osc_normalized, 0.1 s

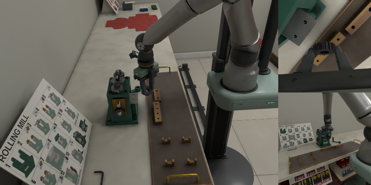R 91 -429 135, 0 1 -100, -71 71 0, 42. Base. Camera 973 -439 718, -83 -3 -56, 1 100 -7

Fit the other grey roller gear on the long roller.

[0.135, -0.054, 0.017, -0.065, 0.098, -0.118, 0.42, 0.000, 0.000, 0.000]
